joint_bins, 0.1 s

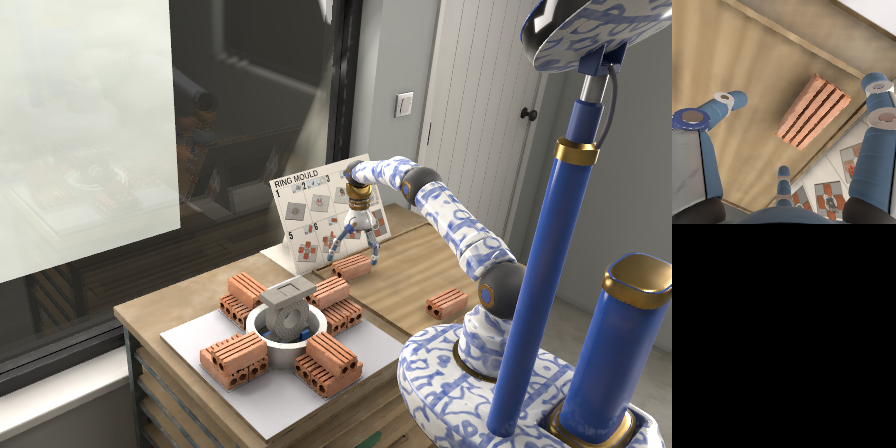R joints 18 70 -1 43 -2 77 -13, 623 -200 89, -18 1 -98, 98 -8 -18, 142, tips 0 -54 147, 81 46 141, -81 47 141. Torso joints 588. Base. Camera -384 961 984, 62 -64 -46, -69 -72 7

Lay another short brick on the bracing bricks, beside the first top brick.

128 132 128 128 128 124 128 255 128 128 128 128 128 128 128 128 128 128 128 128 128
